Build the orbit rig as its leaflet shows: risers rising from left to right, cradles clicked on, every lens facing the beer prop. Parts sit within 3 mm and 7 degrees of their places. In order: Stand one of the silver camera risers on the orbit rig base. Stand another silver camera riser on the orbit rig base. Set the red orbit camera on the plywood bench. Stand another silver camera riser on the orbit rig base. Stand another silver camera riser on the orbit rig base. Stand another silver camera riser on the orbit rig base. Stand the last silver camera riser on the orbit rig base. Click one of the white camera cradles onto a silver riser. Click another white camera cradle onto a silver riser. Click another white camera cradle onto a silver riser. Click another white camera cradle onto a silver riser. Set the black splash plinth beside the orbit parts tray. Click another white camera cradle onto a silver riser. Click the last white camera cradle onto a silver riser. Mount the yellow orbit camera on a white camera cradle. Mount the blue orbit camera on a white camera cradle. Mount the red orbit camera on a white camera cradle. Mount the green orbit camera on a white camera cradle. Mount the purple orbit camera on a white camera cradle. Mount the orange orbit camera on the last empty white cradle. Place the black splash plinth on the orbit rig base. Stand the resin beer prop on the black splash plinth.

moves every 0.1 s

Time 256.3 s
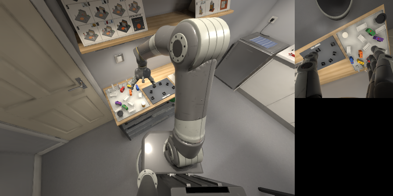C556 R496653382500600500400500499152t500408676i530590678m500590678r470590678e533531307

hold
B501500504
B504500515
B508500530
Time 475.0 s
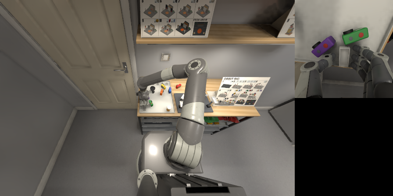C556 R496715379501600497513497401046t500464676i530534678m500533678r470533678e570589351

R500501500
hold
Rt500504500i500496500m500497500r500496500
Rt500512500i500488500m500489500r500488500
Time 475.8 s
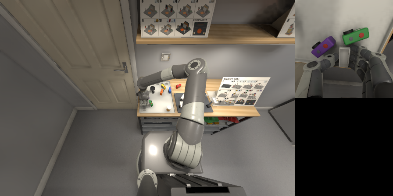C556 R496715379501600497513497401030t500473675i530526678m500527677r470526678e570589351

Rt500503501m500497501
Rt500499500i500501500m500496500r500501500
Rt500506498i500497499m500498499r500497499
Rt500514495i500493498m500494498r500493498
R500500500t500518493i500490497m500493497r500490497
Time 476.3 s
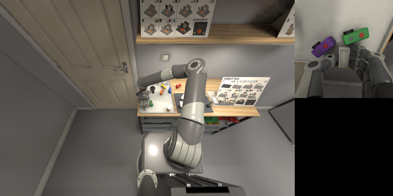C556 R496715379501600497513497401027t500475675i530524678m500525678r470525678e570589351

R500497500t500516494
R500493500t500515495m500492498
R500489500
R500488500t500514495m500493498
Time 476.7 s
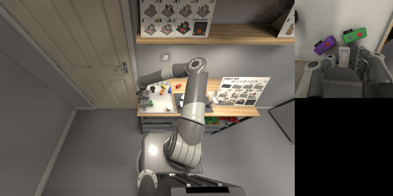C556 R496712379501600497513497401026t500475675i530524678m500524678r470524678e571587351

R501490500r500492498
R501492500
hold
hold
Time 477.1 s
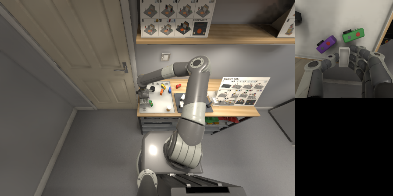C556 R496709379501600497513497401026t500475675i530524678m500524678r470524678e571584350

hold
hold
hold
R506489500500499501500
R514478501500497501500t500513496i500492498
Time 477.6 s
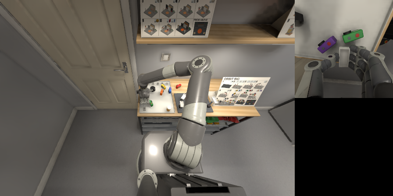C556 R498706379500600497514497401026t500475675i530524678m500524678r470524678e573583348

R530475501500493500500e528487484
R545479502499489500500e539492479
R555485503499485500500e544494475
R557489503499482500500e545500474
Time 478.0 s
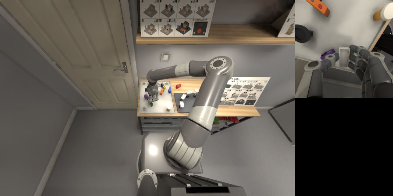C556 R518697381501600497533497406026t500475675i530524678m500524678r470524678e588578340

R557491503499479499500e543505474
R557493503500477499500e541507472
R557493503500475500500e539508470
R557493503499474499500e536510470
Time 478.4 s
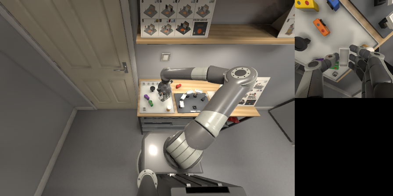C556 R544694382502600497565497424026t500475675i530524678m500524678r470524678e607581327

R557493503499473499500e533512470
R556493504500472499500e531513469
R555493503500472499500e528514469
R555493503500472499500e525516470
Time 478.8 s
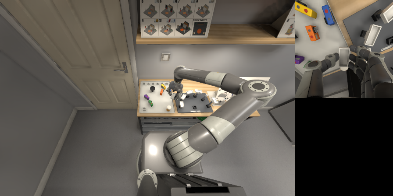C556 R569691384504600498591496459026t500475675i530524678m500524678r470524678e621588313

R555493503500471499500e523517470
R555493503499471499500e520518472
R555493503499472499500e517519474
R555493503500472499500e515519475
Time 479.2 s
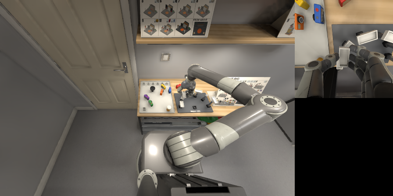C556 R594687385505600500600495502026t500475675i530524678m500524678r470524678e631596299

R555493503500473499500e513518476
R556493503500474499500e511520479
R557493503500475499500e509519481
R557493503500477499500e507519484
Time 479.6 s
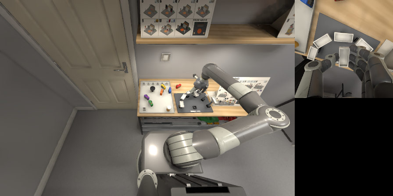C556 R619684386505600502591495541026t500475675i530524678m500524677r470524678e636605290

R557494503500480499500e505519488
R556495503500482499500e503516493
R550499503500486499500e501515498
R541504502501490499500
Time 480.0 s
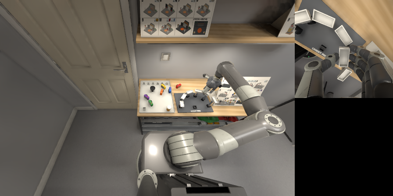C556 R643681388504600503578495562026t500475675i530524678m500524677r470524678e637611287

R527508502501494499500
R515510501500497499500
R505508501
hold
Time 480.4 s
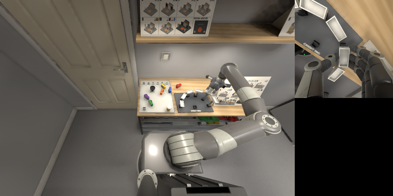C556 R649685388504600503575495566026t500475675i530524678m500524677r470524678e637615287

hold
hold
hold
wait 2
R500501501
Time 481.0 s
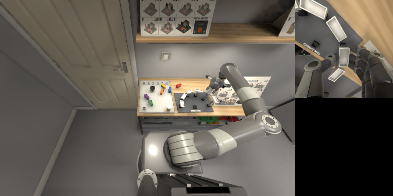C556 R649685388505600504575494565026t500475675i530524678m500524677r470524678e638615287

R500503501500500501500
R500504500
R500504500
R499504500
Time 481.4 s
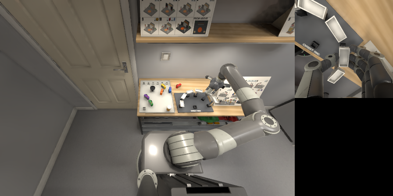C556 R649686388504600503575495565026t500475675i530524678m500524677r470524678e637616288

R499505500
hold
hold
R501499500
